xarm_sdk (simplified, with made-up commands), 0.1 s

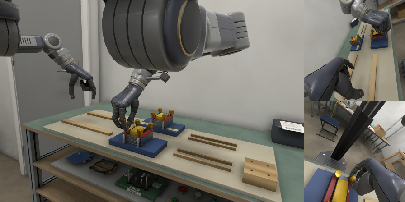R 364 25 90, 0 -1 -100, -97 24 0, 6, tips 9 34 123, 24 56 125, 1 54 124, -10 40 57, -21 41 52. L 436 299 144, 0 -1 -100, -64 77 0, 46, tips 15 -5 125, 15 -88 126, 7 -43 74, -10 -40 66, -22 -39 60. Base. Camera -157 -336 329, 86 45 -23, 47 -88 4
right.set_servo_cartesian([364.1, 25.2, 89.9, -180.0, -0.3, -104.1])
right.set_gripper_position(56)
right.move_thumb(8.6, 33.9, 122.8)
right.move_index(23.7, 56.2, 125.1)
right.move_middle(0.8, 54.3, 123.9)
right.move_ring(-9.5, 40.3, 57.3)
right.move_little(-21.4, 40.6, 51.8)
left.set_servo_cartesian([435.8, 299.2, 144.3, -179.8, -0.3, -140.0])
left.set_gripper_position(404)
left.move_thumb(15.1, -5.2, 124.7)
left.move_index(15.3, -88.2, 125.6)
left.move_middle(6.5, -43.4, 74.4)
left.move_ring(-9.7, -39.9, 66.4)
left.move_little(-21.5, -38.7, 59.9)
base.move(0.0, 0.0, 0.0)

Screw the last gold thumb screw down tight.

right.set_servo_cartesian([363.1, 27.2, 90.5, -180.0, -0.4, -111.8])
right.set_gripper_position(0)
right.move_thumb(22.3, 63.6, 109.2)
right.move_index(20.6, 41.3, 118.3)
right.move_middle(5.0, 41.7, 117.1)
right.move_ring(-10.0, 41.6, 56.3)
right.move_little(-21.3, 41.3, 50.8)
left.set_servo_cartesian([435.3, 299.3, 144.4, -179.8, -0.4, -140.0])
left.set_gripper_position(401)
left.move_thumb(15.0, -5.2, 124.7)
left.move_index(15.3, -88.4, 125.6)
left.move_middle(6.5, -43.5, 73.9)
left.move_ring(-9.8, -40.4, 65.6)
left.move_little(-21.4, -38.7, 59.9)
base.move(-0.3, -0.1, 0.0)
